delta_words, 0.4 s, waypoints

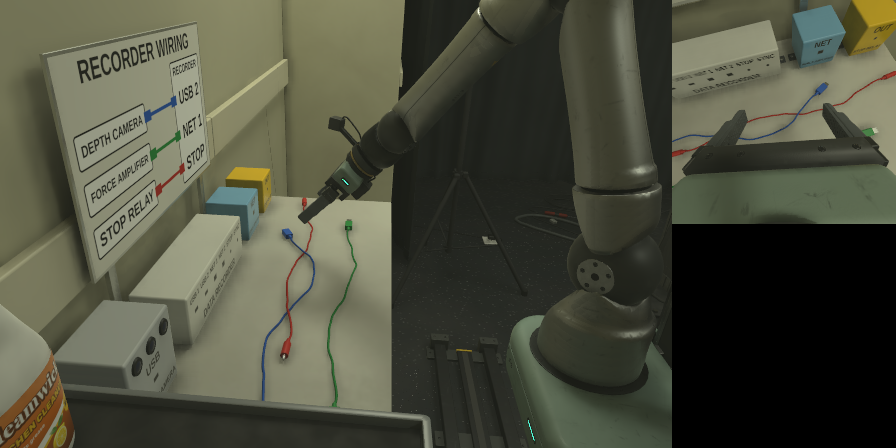R -34 400 914, -67 72 19, 27 0 96, 110. Base. Camera 537, 1 44 90, 100 -2 0

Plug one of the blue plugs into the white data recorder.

R left 5 down 3 away 7 cw 4 close 61 B500500500
